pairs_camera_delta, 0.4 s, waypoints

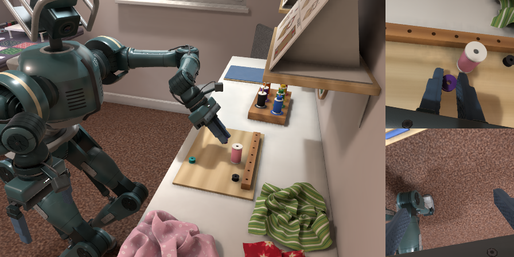R -309 188 678, -3 86 50, -37 46 -81, 110. L 97 26 967, 63 77 12, -41 45 -79, 18. Base. Camera 571, 3 -86 -50

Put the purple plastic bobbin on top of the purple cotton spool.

R: position x=+0 y=+0 z=+0 | L: position x=+59 y=-97 z=+103 rotation rx=-0.1 ry=-1.2 rz=-0.8 grip=-3 | base forward=+0 left=+0 turn_left=+0.0
